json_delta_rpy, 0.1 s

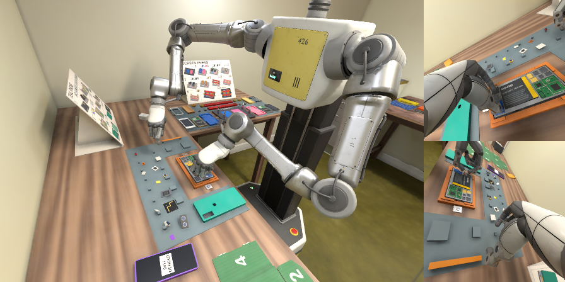R 546 -239 52, 0 0 -100, 50 86 0, 36, tips 13 15 127, 16 87 128, 7 47 80, -11 44 71. L 472 22 32, 4 -14 -99, -99 -11 -2, 2, tips 17 -37 122, 19 -65 124, 7 -47 79, -11 -44 71. Base. Camera 744 495 528, -45 -71 -54, -86 50 7

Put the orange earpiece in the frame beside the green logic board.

{"right": {"position": {"x": 5.2, "y": 4.3, "z": -0.5}, "rotation": {"roll": 0.2, "pitch": 0.5, "yaw": 1.3}, "grip": 0.30, "thumb": {"thumb_x": 1.0, "thumb_y": 3.6, "thumb_z": -2.0}, "index": {"index_x": 0.5, "index_y": -3.6, "index_z": -2.0}}, "left": {"position": {"x": -0.2, "y": -0.1, "z": 4.2}, "rotation": {"roll": 0.4, "pitch": 0.0, "yaw": -3.0}, "middle": {"middle_x": 0.1, "middle_y": -0.3, "middle_z": 1.1}}}
